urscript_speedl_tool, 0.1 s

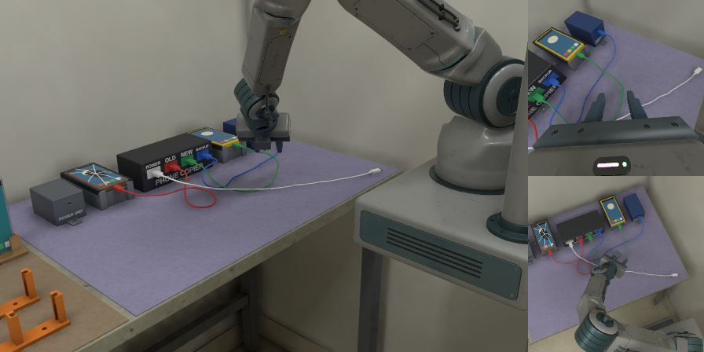R 0 440 1227, 9 71 70, 99 -1 -12, 40. Camera 537, -1 38 92, 100 2 0

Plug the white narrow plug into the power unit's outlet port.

speedl(in_tool([0.061, 0.177, 0.056, -0.47, 0.07, 0.52]), a=5)
rq_move(163)
